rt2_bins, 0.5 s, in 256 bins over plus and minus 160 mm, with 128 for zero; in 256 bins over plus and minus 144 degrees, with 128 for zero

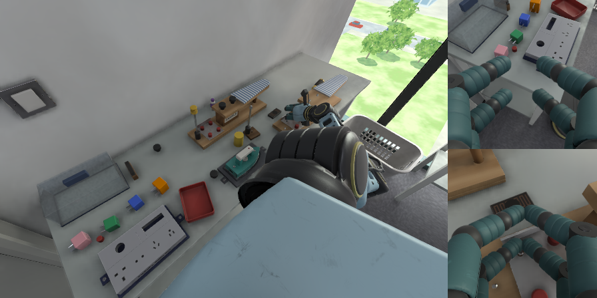R 211 -799 884, 64 -52 -57, -62 -78 1, 0, tips 19 -5 130, 19 9 130, -19 6 130, -19 -7 130. L 435 247 1056, 16 -83 -53, -98 -19 1, 22, tips 19 20 130, 19 -18 131, -19 -18 130, -19 18 130. Base. Head -57 52. Camera 92 -64 1470, 33 -52 -79, -84 -54 0

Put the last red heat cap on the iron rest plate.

0 128 127 177 128 128 128 254 128 128 128 128 128 128 128 128 128 128 128 128 177 66 109 132 128 143 199 129 126 128 128 129 128 128 128 128 128 128 128 128 128 128 128 128
